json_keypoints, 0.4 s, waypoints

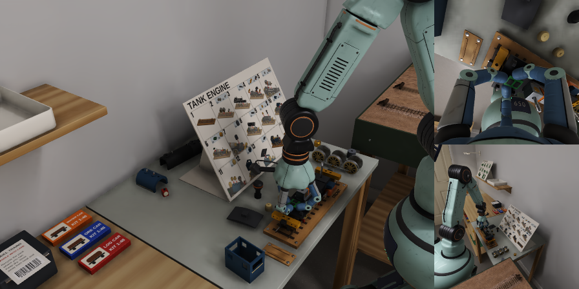R 297 75 69, 0 0 -100, -39 -92 0, 14, tips 0 -7 131, 17 10 131, -16 9 131. Base. Camera 242 879 744, 24 -82 -52, -96 -26 -3
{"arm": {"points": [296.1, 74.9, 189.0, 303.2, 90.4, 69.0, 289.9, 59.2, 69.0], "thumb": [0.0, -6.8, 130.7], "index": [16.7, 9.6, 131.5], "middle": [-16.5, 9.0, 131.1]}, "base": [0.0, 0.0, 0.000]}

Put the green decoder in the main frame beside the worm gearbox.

{"arm": {"points": [296.1, 74.9, 189.1, 304.2, 92.7, 69.1, 288.9, 57.0, 69.1], "thumb": [0.0, -9.9, 131.0], "index": [20.0, 11.3, 131.9], "middle": [-19.4, 10.5, 131.4]}, "base": [0.2, 0.0, 0.000]}
